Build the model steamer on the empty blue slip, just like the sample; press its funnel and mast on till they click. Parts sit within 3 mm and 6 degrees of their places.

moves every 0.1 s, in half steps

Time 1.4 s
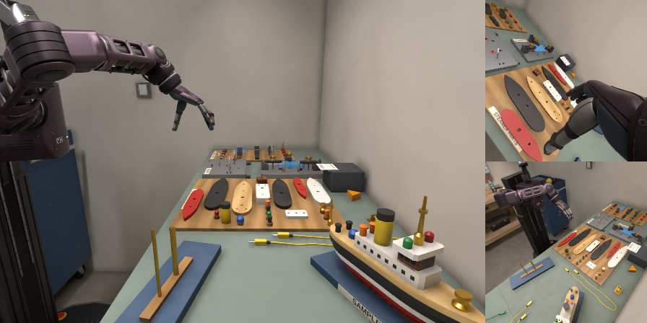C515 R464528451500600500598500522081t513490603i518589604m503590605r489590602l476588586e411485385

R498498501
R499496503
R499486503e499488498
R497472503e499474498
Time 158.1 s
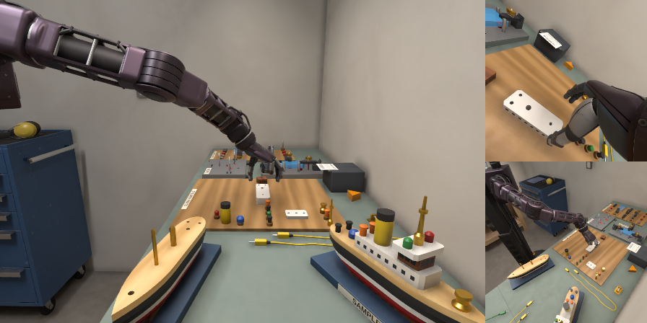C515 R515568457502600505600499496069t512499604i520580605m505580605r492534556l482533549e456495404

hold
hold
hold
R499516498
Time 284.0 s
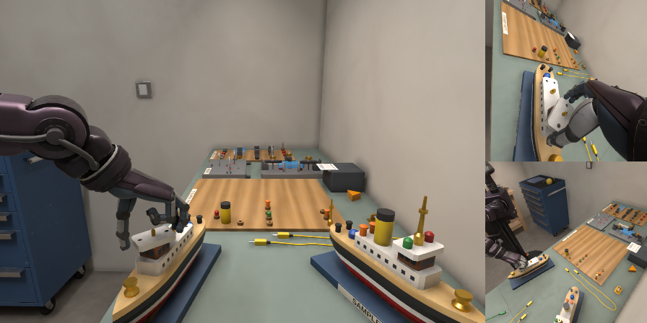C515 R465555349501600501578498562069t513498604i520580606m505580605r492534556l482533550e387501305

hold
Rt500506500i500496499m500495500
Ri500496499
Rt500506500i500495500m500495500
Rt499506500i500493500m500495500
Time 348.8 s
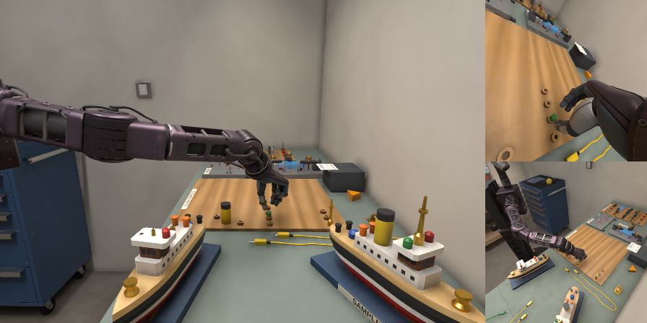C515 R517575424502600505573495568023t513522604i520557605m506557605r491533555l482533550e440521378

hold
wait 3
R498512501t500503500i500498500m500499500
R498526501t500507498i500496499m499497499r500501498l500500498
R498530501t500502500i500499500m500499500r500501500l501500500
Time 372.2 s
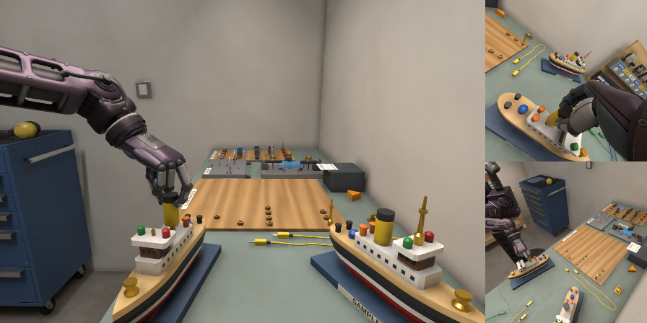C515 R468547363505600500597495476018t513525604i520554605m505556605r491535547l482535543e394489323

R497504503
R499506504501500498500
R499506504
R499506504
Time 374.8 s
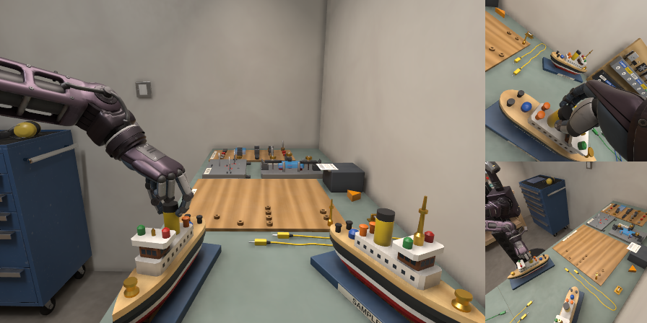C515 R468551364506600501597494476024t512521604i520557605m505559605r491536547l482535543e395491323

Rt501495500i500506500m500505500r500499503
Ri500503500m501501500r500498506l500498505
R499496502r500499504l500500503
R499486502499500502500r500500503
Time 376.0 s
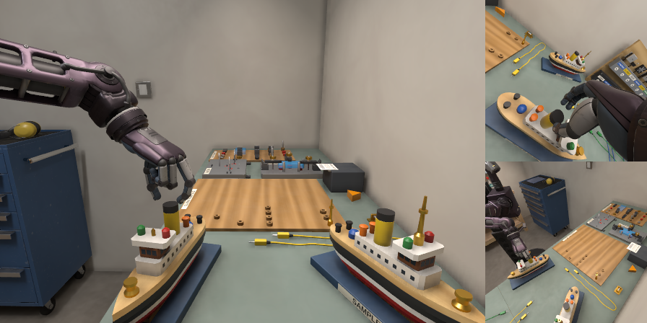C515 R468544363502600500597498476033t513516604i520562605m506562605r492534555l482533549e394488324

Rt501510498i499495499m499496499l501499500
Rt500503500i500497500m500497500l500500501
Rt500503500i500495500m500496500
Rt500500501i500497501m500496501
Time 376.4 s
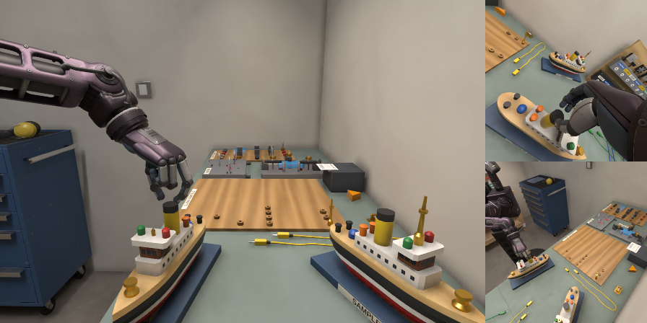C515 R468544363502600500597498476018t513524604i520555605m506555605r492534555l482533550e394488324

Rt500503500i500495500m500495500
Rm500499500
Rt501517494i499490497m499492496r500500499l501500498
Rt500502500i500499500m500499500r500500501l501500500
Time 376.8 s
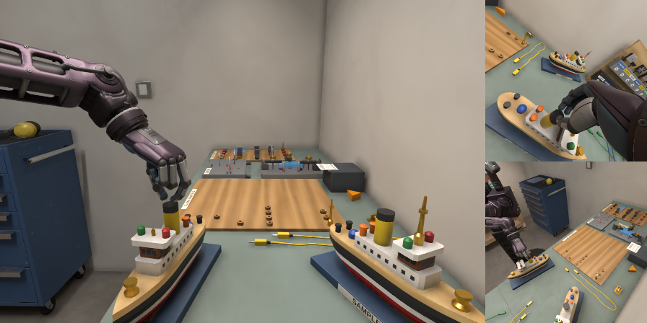C515 R468544363502600500597498476003t513533602i520547604m505549603r492534555l482533550e394488324

Rt501508498i499495499m500495499r500500499l500500499
R499504504t499492503i500504501m501503502r500500501l500500501
R499510504t499495502
R499516502m500503501
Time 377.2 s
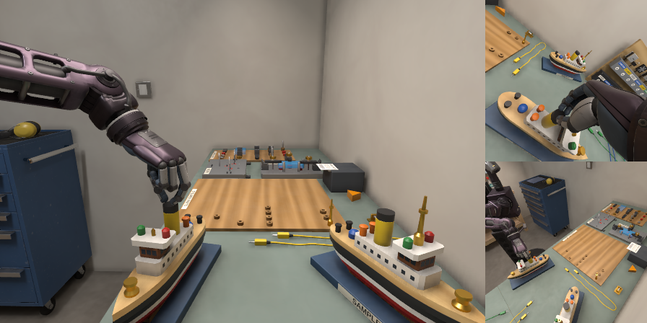C515 R468546363502600500597498476009t512528604i520550605m506550605r492534556l482533550e395488324

R499518502
R499522502
R499528502i501502501m500502501
R499530502
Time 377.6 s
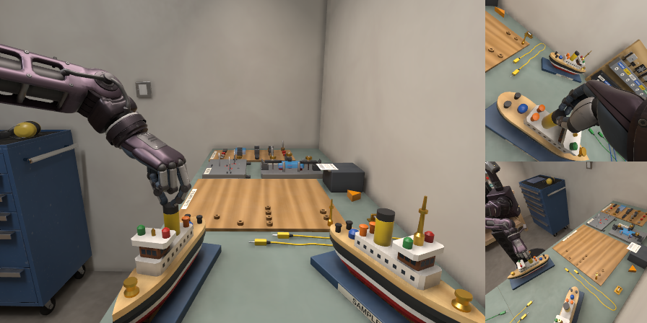C515 R468546363503600500597497476009t512528604i519550604m505550604r492534556l482533551e395489324

Rt501499500
Ri501503501
Ri501503502m500502502
Rm500503502
R499526502t501491501i501511502m500511502
R499518502t501485500i501518501m499517501
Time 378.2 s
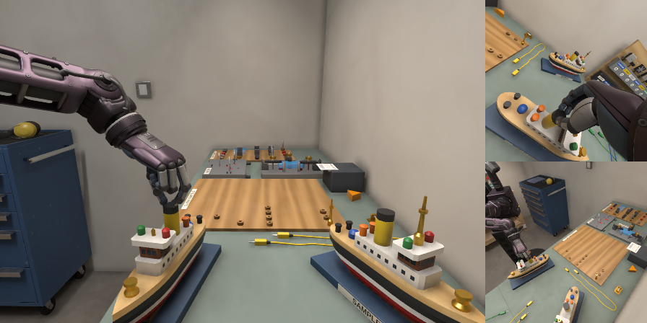C515 R468546363504600500597496476012t513526604i519550604m505552604r492534556l482533551e395489324

R499506502t501483500i501520501m499519501
R501496502t500490500i501521502m499517502
R504486501t499499500i501513501m500503500
R497484503t499503500i500497500m501495500
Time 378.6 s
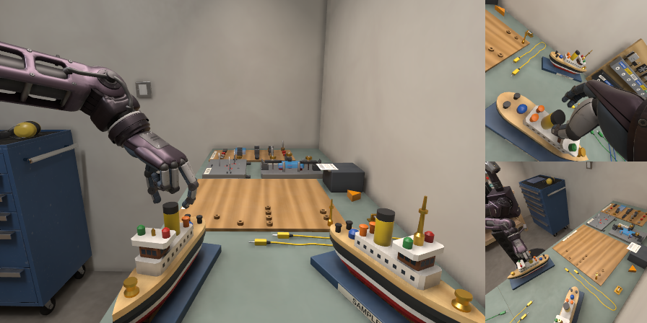C515 R469545363502600500597498476043t513513604i521570606m504568606r492534556l482533551e395489324

Ri499492499
R497496503t500502500m501496500
R499500502m500498500
R499510502i500499500
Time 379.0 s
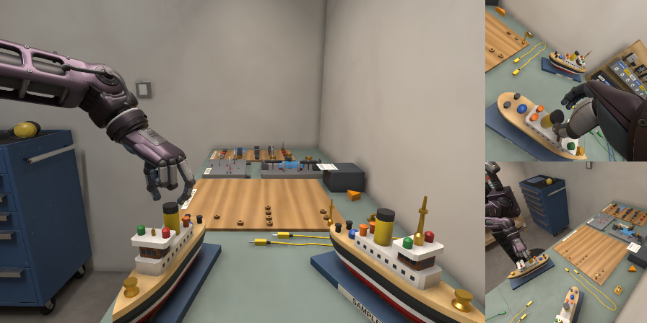C515 R468545363502600500597498476034t512516604i520563605m505563605r492534556l482533551e395488324

R499520504
R499524504
R499526502
R499526502
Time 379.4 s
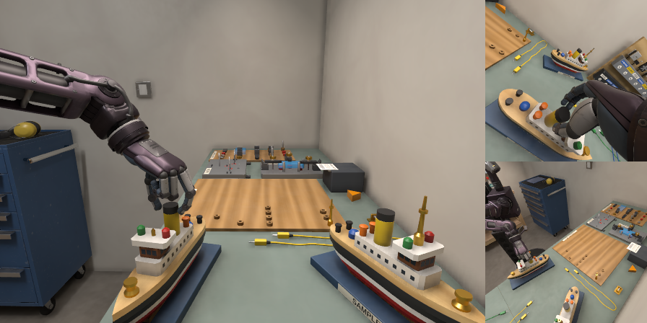C515 R468550363502600500597498476034t512516604i520562605m505562605r492534556l482533551e396489324

R499522502
R499512504
hold
R499500502
R499500502
hold
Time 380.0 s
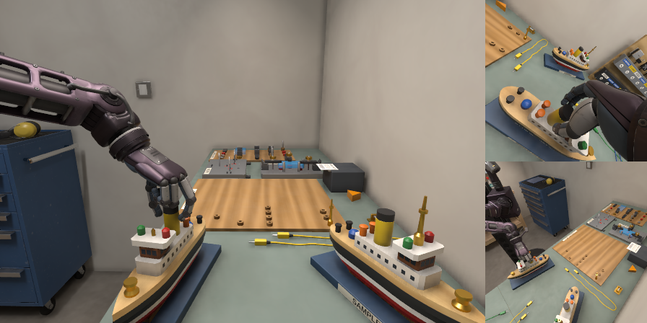C515 R468552363502600500597498476034t512516604i520562605m505562605r492534556l482533551e396490324

Rt500504500i500496500m500495500
hold
Rt500504500i500495500m500494500
Rt500504500i500496500m500494500
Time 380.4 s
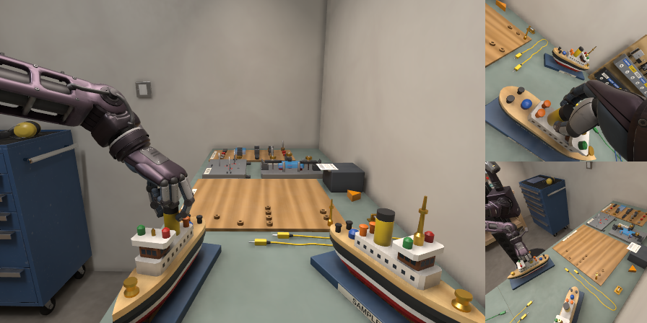C515 R468552363502600500597498476025t513520604i520558605m505557606r492534556l482533551e396490324

Rt500504500i500496500m500494500
Rt500504500i500495500m500499499
Rt500499500i500495500m500500499
Rt500501500i500499500m500497499
Rt500504499m500495499r500500498l500500498
Ri500499499
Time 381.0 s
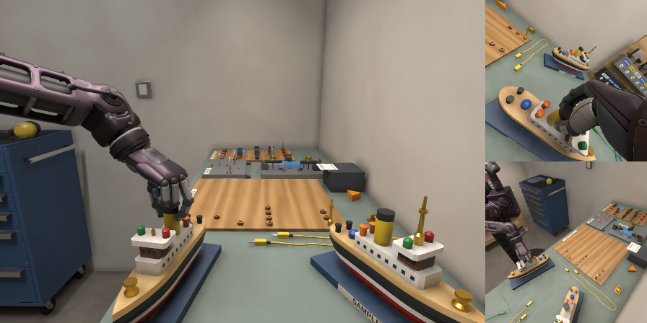C515 R468552363502600500597498476021t513521605i520555606m505555606r492534555l482533550e396490324

R497496503r500500497
R499492504l500500498e501506498
R499490502i499498499
Rr500501499
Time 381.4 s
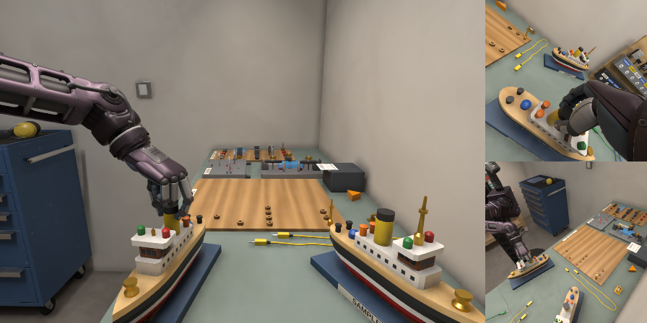C515 R468552363501600500597499476020t512522604i520555605m505555606r492534553l482533548e396490324

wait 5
Rt500502500i500499500m500498499
Rt500501500i500501500m500500501
Rt500498500i500502500m500502500
Rt500496500i500504500m500504500
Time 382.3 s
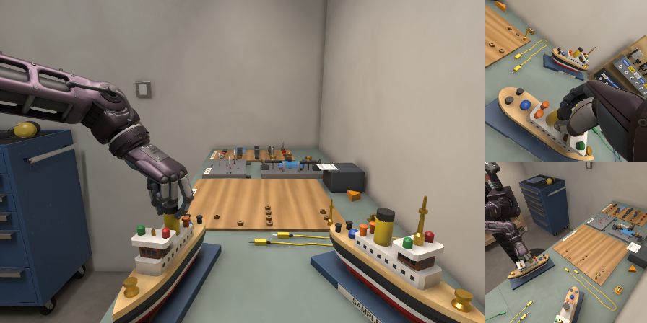C515 R468551363502600500597498476023t512520605i520556605m505556606r492535552l482533547e396490324

Rt500493500i500507500m500509499r500500501l500500501
Rt500495500i500505500m500508499r500500502
Ri500504500m500505499r500499502
Rm500501500r500500502l500500501
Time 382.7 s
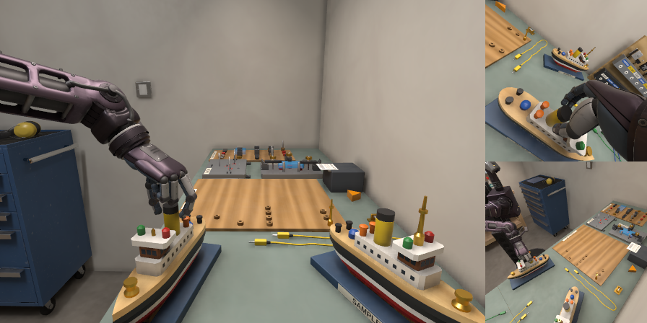C515 R468551363502600500597498476035t512515605i520562605m505564605r492534554l482533548e396490324

R499492504t501500500r500500501
R499476504r500500501l501500501
R499464502
R499462502l501500501
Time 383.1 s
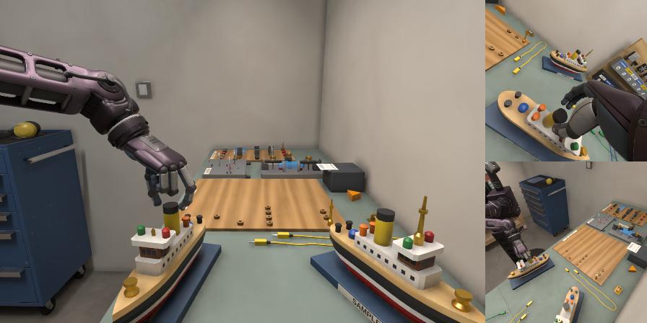C515 R468546363502600500597498476036t513515605i520563605m505564606r492534555l482533549e395489324

R508470509500498500500
R524482519500494500500
R542496533501488498500
R562506545499482498500
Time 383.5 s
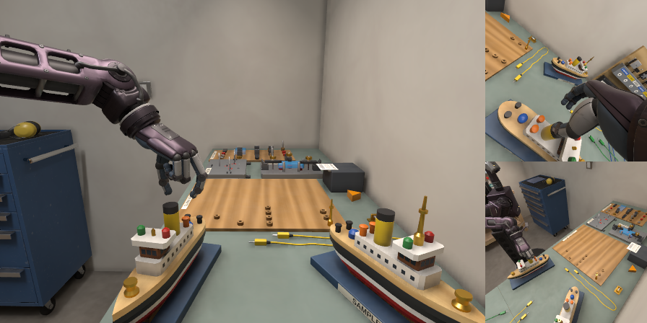C515 R474543367502600500598498481036t513515605i520563605m505564606r492534555l482533550e399490325

R576512555499478498500
R585516560499476498500
R588518563501474498500
R588518563501474496500
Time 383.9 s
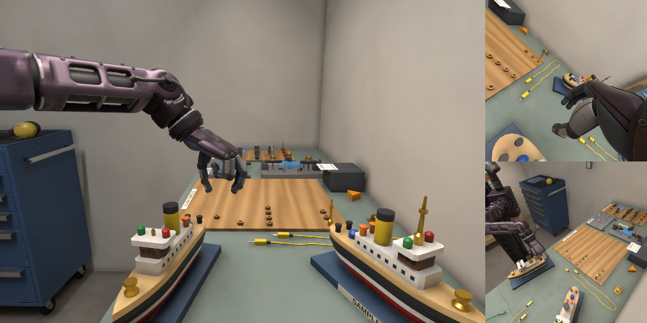C515 R491547378502600500600498498035t513515605i520563605m505564606r492534555l482533550e413498333

R586518563501476496500
R586518563499476496500
R585520560499478496500
R583522558499482496500
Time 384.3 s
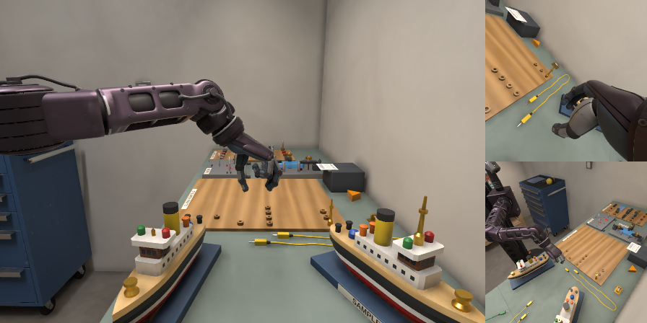C515 R509551390504600501599496514035t513515605i520563605m505564606r492534555l482533550e426510347

R578524554499486496500
R572526552501488498500
R560524545501490498500
R542520533
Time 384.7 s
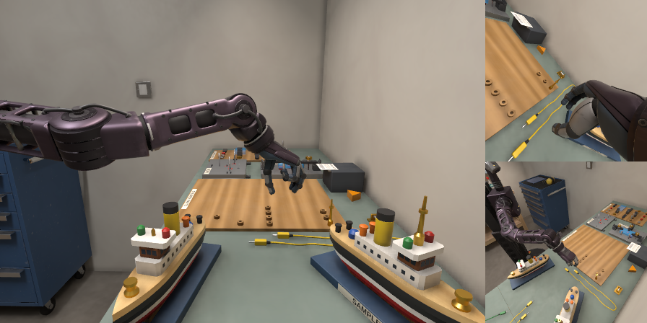C515 R522556400504600502598496522035t513515605i520563605m505564606r492534555l482533550e435520366

R525512520499498498500
hold
hold
hold
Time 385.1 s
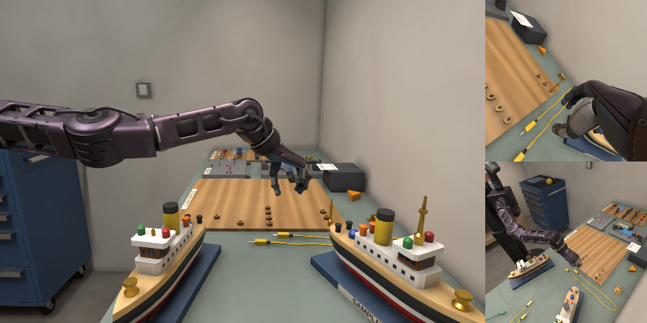C515 R525557401505600501597495522035t513515605i520563605m505564606r492534555l482533550e437521373

hold
hold
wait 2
R494496498
hold
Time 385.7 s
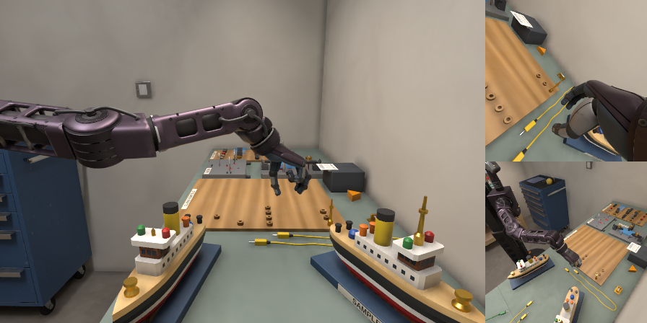C515 R525557401505600501597495522035t513515605i520563605m505564606r492534555l482533550e437521373

hold
hold
B501500500
B508496500
B521489500
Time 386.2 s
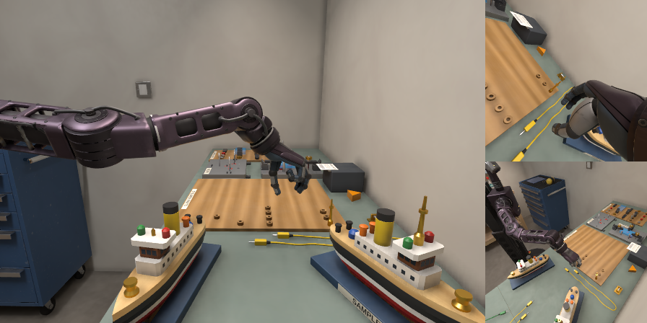C515 R525556401505600501597495522035t513515605i520563605m505564606r492534555l482533550e438521373

B534482501
B543477501
B547475502
B545476501
